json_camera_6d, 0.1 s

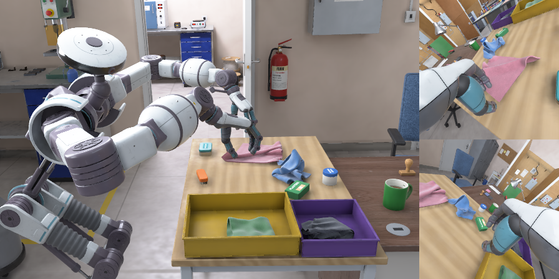R 115 39 1418, 24 88 40, 94 -31 12, 42, tips 21 27 153, 30 89 155, 6 89 154. L 157 -57 1949, 6 94 35, -69 -22 69, 42, tips 21 -27 153, 30 -89 154, 6 -90 154. Base. Camera 757, -3 -93 -37
{"right": {"position": [0.115, 0.039, 1.418], "rotation": [-0.232, -0.350, 0.907, 0.944, -0.307, 0.123], "gripper": 0.042, "thumb": [0.021, 0.027, 0.153], "index": [0.030, 0.089, 0.155], "middle": [0.006, 0.089, 0.154]}, "left": {"position": [0.157, -0.057, 1.949], "rotation": [-0.722, 0.280, -0.633, -0.689, -0.216, 0.691], "gripper": 0.042, "thumb": [0.021, -0.027, 0.153], "index": [0.030, -0.089, 0.154], "middle": [0.006, -0.090, 0.154]}, "base": [0.000, 0.000, 0.000]}

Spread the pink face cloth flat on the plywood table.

{"right": {"position": [0.115, 0.038, 1.418], "rotation": [-0.232, -0.351, 0.907, 0.944, -0.307, 0.123], "gripper": 0.042, "thumb": [0.021, 0.027, 0.153], "index": [0.030, 0.089, 0.154], "middle": [0.006, 0.089, 0.154]}, "left": {"position": [0.158, -0.052, 1.947], "rotation": [-0.728, 0.278, -0.627, -0.683, -0.219, 0.697], "gripper": 0.042, "thumb": [0.021, -0.026, 0.153], "index": [0.030, -0.089, 0.154], "middle": [0.006, -0.090, 0.154]}, "base": [0.000, 0.000, 0.000]}
